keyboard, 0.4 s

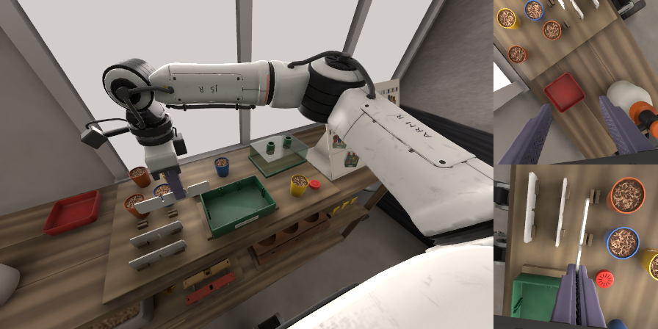R -172 332 267, -2 100 1, -44 -1 90, 2. L -458 127 228, 0 100 0, -2 0 -100, 70. Base. Camera 1245, 0 66 75, 100 0 0

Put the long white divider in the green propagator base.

R> d90 w17 x2
